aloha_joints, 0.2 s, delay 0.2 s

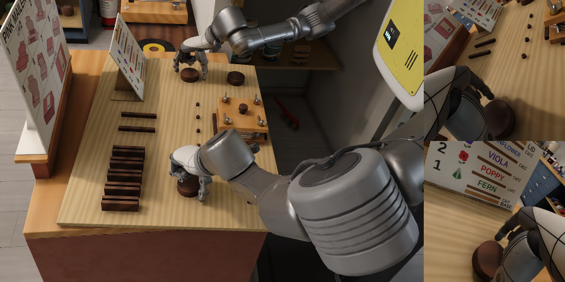R joints 6 42 -29 114 6 -79 66, 548 -363 34, 0 0 -100, 91 -42 0, 53, tips 11 4 134, 16 99 136, 7 47 80, -11 43 71. L joints 69 52 -114 111 6 -26 80, 539 105 34, 0 0 -100, -64 77 0, 53, tips 11 -3 134, 16 -98 135, 7 -47 80, -11 -44 71. Torso joints 821. Base. Camera 580 687 735, -10 -72 -69, -99 3 11
[1.201, 0.912, -1.985, 1.931, 0.113, -0.452, 1.395, 0.51, 0.011, -0.003, 0.134, 0.016, -0.098, 0.135, 0.007, -0.047, 0.080, -0.011, -0.044, 0.071, 0.110, 0.726, -0.506, 1.992, 0.103, -1.383, 1.150, 0.51, 0.011, 0.004, 0.134, 0.016, 0.099, 0.136, 0.007, 0.047, 0.080, -0.011, 0.043, 0.071, 0.821, 0.000, 0.000, 0.000]

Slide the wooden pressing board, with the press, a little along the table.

[1.196, 0.910, -1.983, 1.926, 0.110, -0.451, 1.394, 0.48, 0.011, -0.007, 0.134, 0.016, -0.095, 0.135, 0.007, -0.047, 0.080, -0.011, -0.044, 0.070, 0.108, 0.724, -0.508, 1.987, 0.099, -1.376, 1.152, 0.49, 0.011, 0.004, 0.134, 0.016, 0.096, 0.136, 0.007, 0.047, 0.081, -0.011, 0.043, 0.072, 0.821, 0.000, 0.000, 0.000]
